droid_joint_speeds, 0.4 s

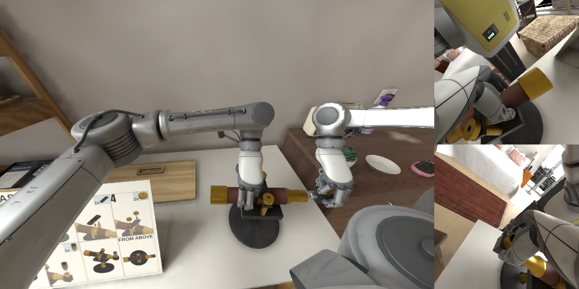R joints 82 115 -100 124 -59 94 40, 253 -434 185, 1 -1 -100, -93 38 -1, 31, tips 15 28 134, 26 75 135, 9 76 135, -11 46 60. L joints 96 2 -68 90 128 -96 -92, 343 -199 176, 0 0 -100, 93 -37 0, 43, tips 14 -22 134, 26 -81 135, 7 -81 135, -11 -44 63. Torso joints 636. Base. Head -21 39. Camera 133 -35 586, 73 -28 -63, -36 -93 0

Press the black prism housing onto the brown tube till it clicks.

[-0.01, 0.01, -0.01, 0.03, -0.01, -0.02, 0.01, 0.84, 0.000, 0.000, 0.000, 0.000, 0.000, 0.000, 0.000, 0.000, 0.000, 0.000, 0.000, 0.000, 0.00, 0.00, 0.00, 0.00, 0.00, 0.00, 0.00, 0.73, 0.000, 0.000, -0.002, 0.000, 0.000, 0.000, 0.000, 0.000, 0.000, 0.000, -0.006, -0.007, 0.000, 0.000, 0.000, 0.000, 0.00, 0.00]
